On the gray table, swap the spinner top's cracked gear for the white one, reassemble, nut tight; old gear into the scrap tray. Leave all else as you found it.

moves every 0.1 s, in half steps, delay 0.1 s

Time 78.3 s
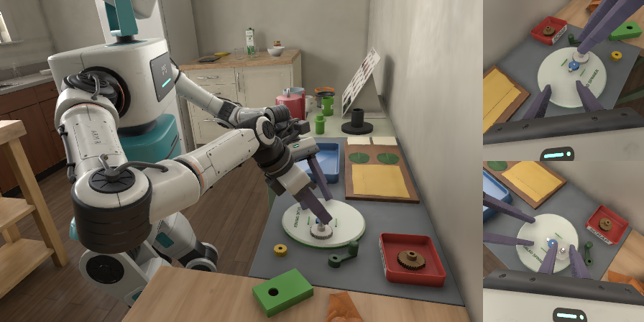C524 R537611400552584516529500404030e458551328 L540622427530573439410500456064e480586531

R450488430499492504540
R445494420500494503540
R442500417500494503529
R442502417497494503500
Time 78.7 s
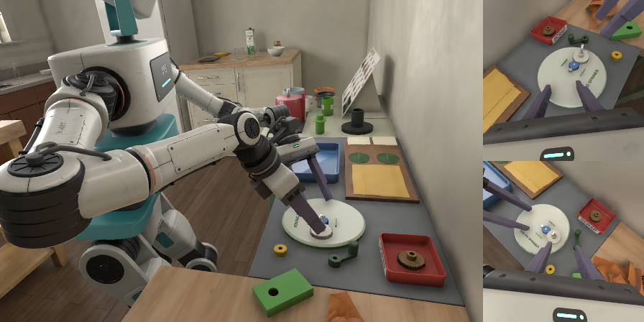C524 R526606386549585518534500406069e441542321 L540622427530573439410500456064e480586531

R442510417497494503500
R442518420499494504500
R450532430499494504500
R462546446499492504500
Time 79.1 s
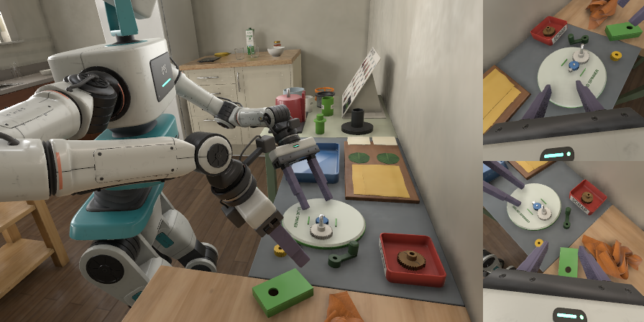C524 R513608368546587519538500408077e419530319 L540622427530573439410500456064e480586531

R478546467
R491536486499496502500
R495520496
hold
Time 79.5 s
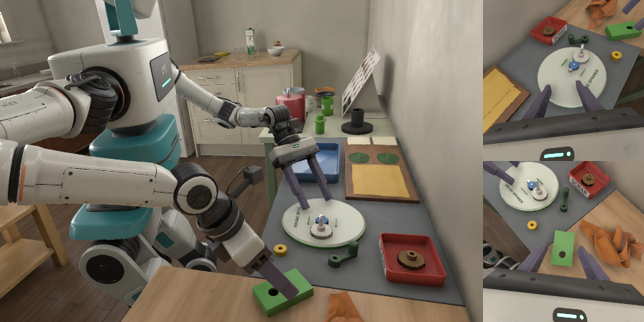C524 R507617360544587521543500410077e415527319 L540622427530573439410500456064e480586531

hold
hold
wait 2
R503508500
R503516500
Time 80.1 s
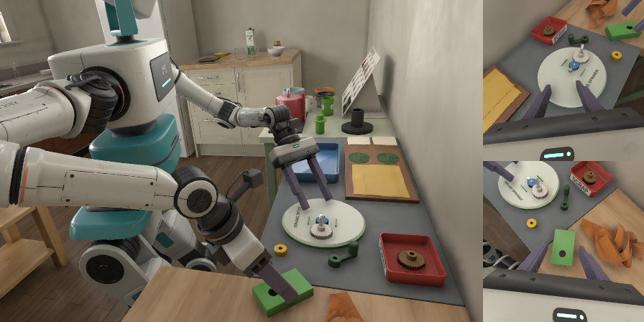C524 R507618360544588520543500410077e415527319 L540622427530573439410500456064e480586531

R500524500
R500528500500500503500
R500524500
R500518500
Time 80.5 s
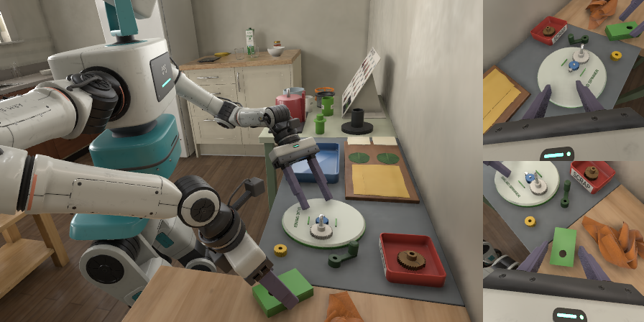C524 R507623360543588521543500410077e417528319 L540622427530573439410500456064e480586531

hold
hold
R501500498
R501500498500500500460
R500500500500500500460
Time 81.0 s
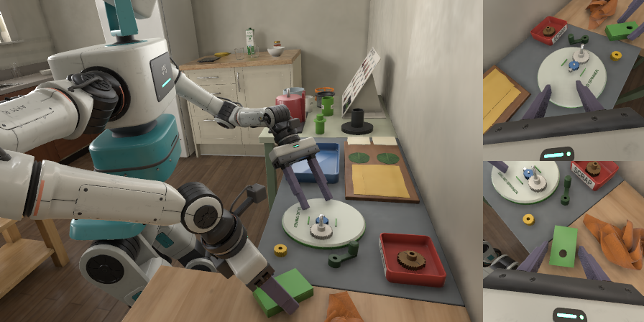C524 R507625360543588521543500410077e419529319 L540622427530573439410500456064e480586531

R500500500500500500460
hold
R501502498500500500460
R502502501500500500490
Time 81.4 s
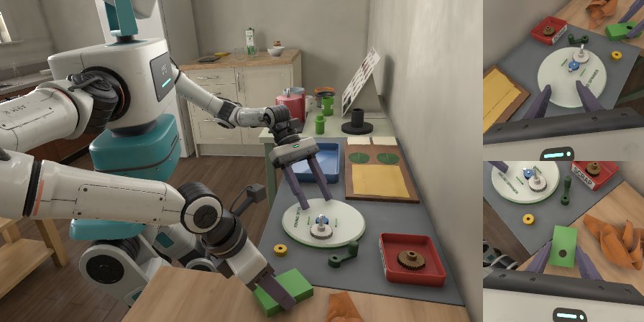C524 R507625360543588521543500410059e418529319 L540622427530573439410500456064e480586531

R502502501500500500490
R500502500500500500490
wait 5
R500488500
R502472501500498500500
R506450505500486500500
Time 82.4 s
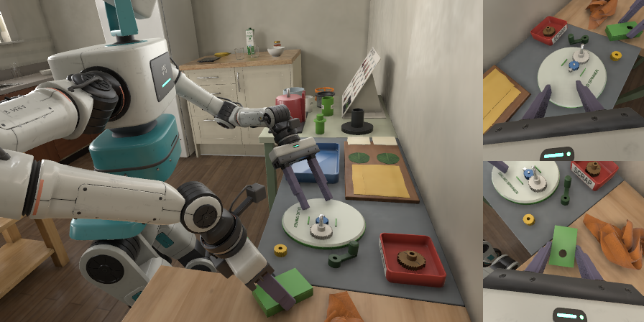C524 R507624360543588520543500410059e418529319 L540622427530573439410500456064e480586531

R509436514500474500500
R516436527500468500500
R525444538500466500500
R535458552500466500500
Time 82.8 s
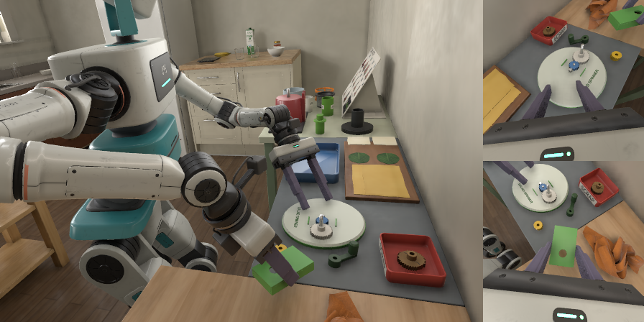C524 R508613362540588526554500416059e417528319 L540622427530573439410500456064e480586531

R542470564501466498500
R552482575501468498500
R558492580500468500500
R559498581500472500500e606546521
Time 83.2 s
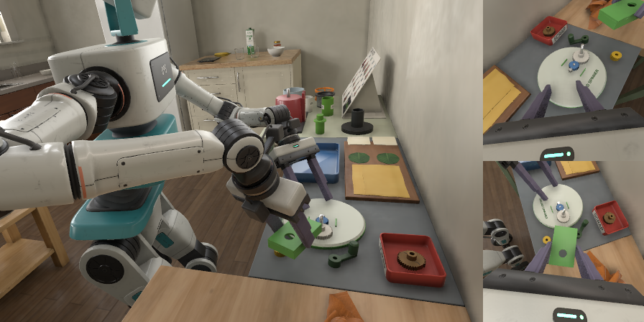C524 R518604377531588537576500436059e431536319 L540622427530573439410500456064e480586531

R556502581500476500500
R556504579500474497500
R550510573501472498500
R539514556500472500500
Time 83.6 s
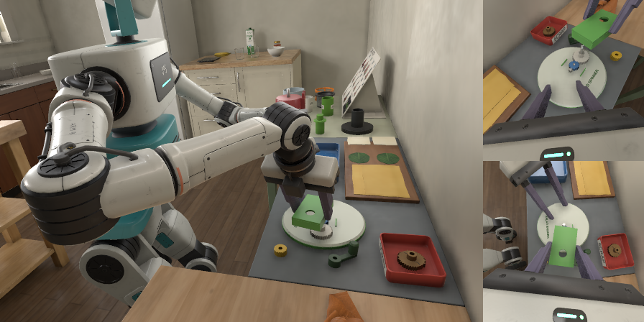C524 R531604395522588542589500454059e453546325 L540622427530573439410500456064e480586531

R524522537500472500500
R511532518501482498500
R503540505
R501534498
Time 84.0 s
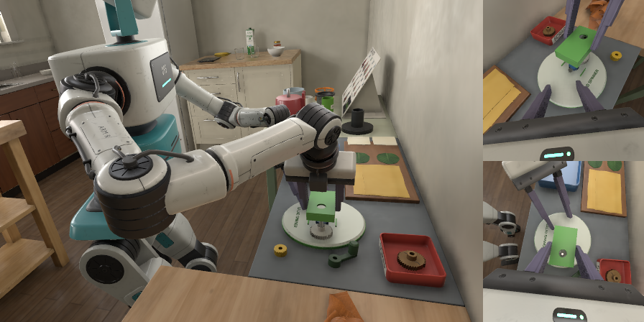C524 R537609404513588546596501472059e465551332 L540622427530573439410500456064e480586531

R501524498
R500512500
hold
hold
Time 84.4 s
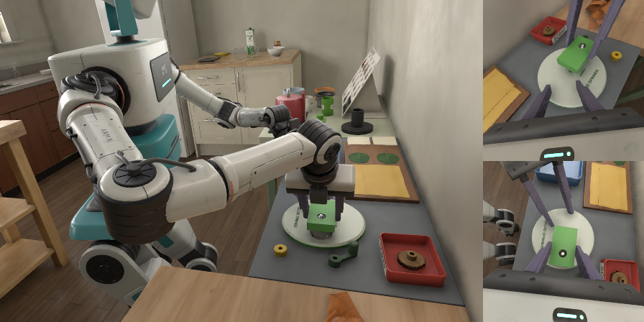C524 R537614404514588546596500471059e464553332 L540622427530573439410500456064e480586531

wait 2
R500504500499498502500
R501508498
R501510498
R498510499
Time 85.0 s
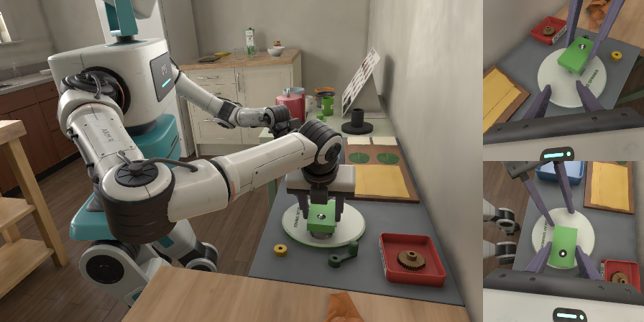C524 R537615404513588546596500472059e465553332 L540622427530573439410500456064e480586531

R500512500
R500512500
R500512500
R501512498
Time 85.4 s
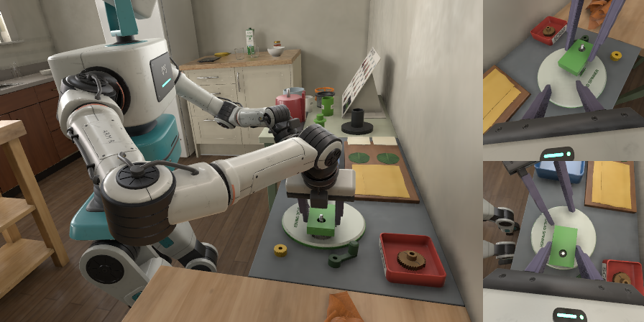C524 R537617404513588546596500472059e465554332 L540622427530573439410500456064e480586531

R501512498
R500512500
R500512500
R500512500
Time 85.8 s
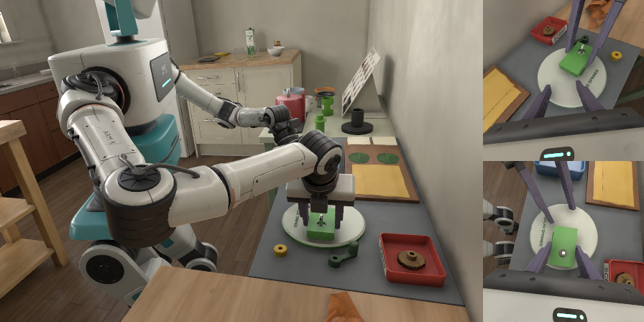C524 R537620403513588546596501472059e465555333 L540622427530573439410500456064e480586531

R500508500
R500504500
hold
hold
R500504500500500500519
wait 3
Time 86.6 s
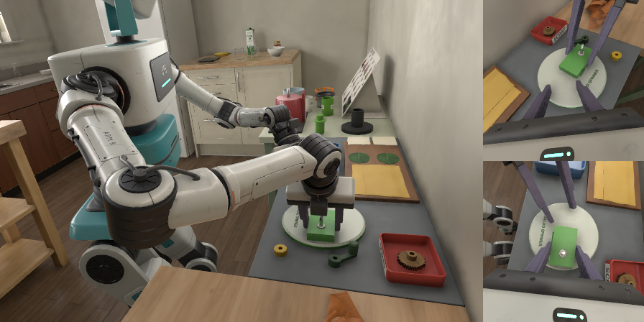C524 R537621404513588546596500472059e465555333 L540622427530573439410500456064e480586531

hold
hold
R500492500
R500478500
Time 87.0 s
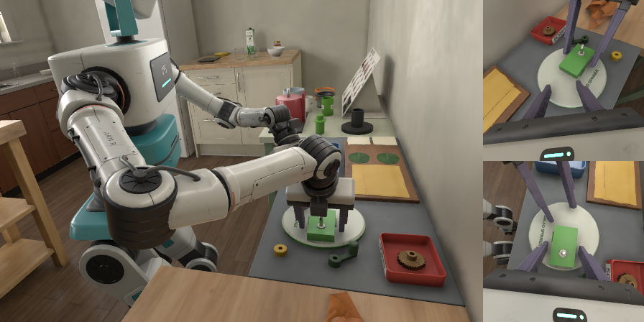C524 R537622404513588546596500472078e465555333 L540622427530573439410500456064e480586531

R501460498
R501444498
R503446497499508502460
R504468493499522502460
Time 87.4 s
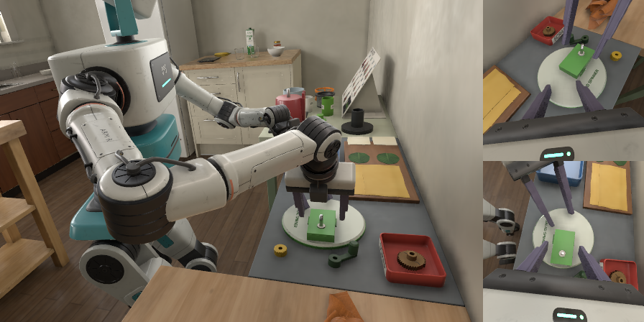C524 R537612403514588545596500471078e464553332 L540622427530573439410500456064e480586531

R505486483499530502460
R505492470499534502465
R506494460499534502500
R505498449499534502500e467482479
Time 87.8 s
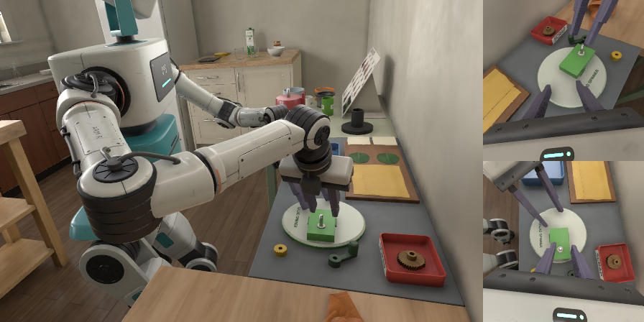C524 R537608400521589541588501453038e461550329 L540622427530573439410500456064e480586531

R502500443499534502500e465480480
R504502445499532502500
R504506450499532502500
R504510459499534502500
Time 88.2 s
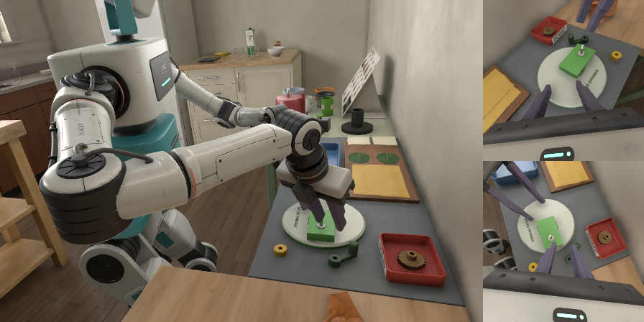C524 R538608386531590532571501429037e454546325 L540622427530573439410500456064e480586531

R503514466497534503500
R503518473496534502500
R502518483497530500500
R501514490500524500500
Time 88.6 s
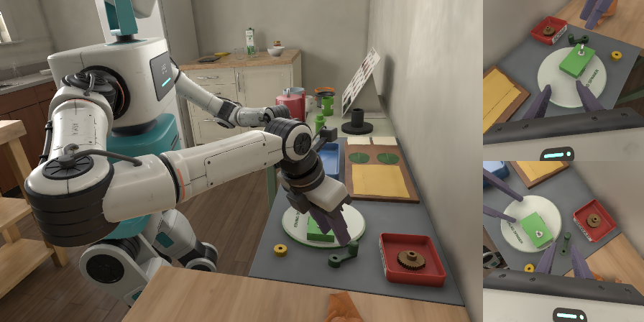C524 R539611380536590523553500415037e451546324 L540622427530573439410500456064e480586531

R501510496500514500500
R501506498
hold
hold
